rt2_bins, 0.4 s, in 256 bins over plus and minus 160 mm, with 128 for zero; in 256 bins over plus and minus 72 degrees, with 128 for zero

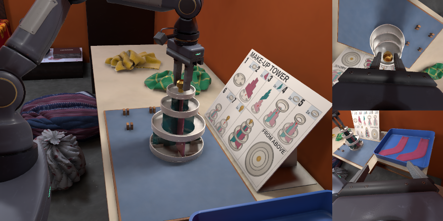R 354 -364 275, 66 54 -52, 58 -81 -11, 110. L 531 267 233, 0 1 -100, -42 91 1, 35. Camera 348 -528 600, 15 86 -49, 99 -15 5

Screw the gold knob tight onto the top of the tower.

0 128 128 128 128 128 128 0 128 128 128 128 127 212 173
